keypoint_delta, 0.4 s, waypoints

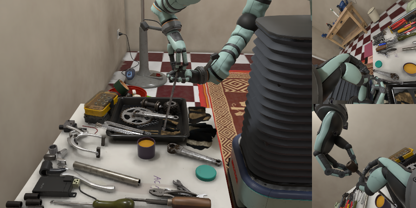R 58 364 855, -45 0 -90, -90 0 45, 0, tips 17 29 90, 17 44 91, 5 38 53. L 65 320 859, 0 100 0, -48 0 88, 6, tips 15 -29 104, 18 -43 104, 3 -52 105. Camera 969, 0 46 89, 100 0 0

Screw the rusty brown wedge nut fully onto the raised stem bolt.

R499499500505502498497502501t502510495i500492495m500500500 L499500502517500495485499501t497487496i500501499m501509496
